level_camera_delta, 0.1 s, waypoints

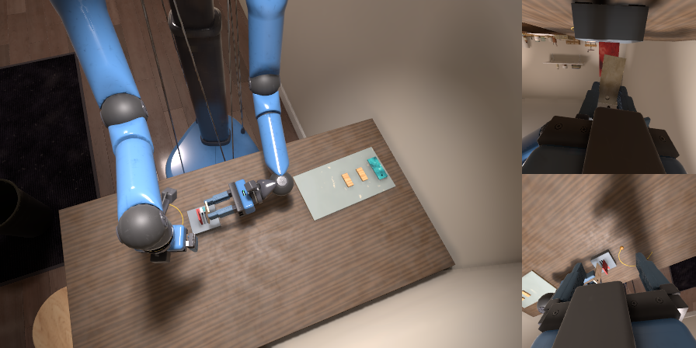R -171 715 101, 0 100 0, -100 0 -4, 94. L -101 837 226, -93 10 -35, 33 -15 -93, 35. Base. Camera 951, 5 92 38, 100 -6 0

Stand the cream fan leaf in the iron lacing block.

R500500501 L490508496500499501491 B500500500
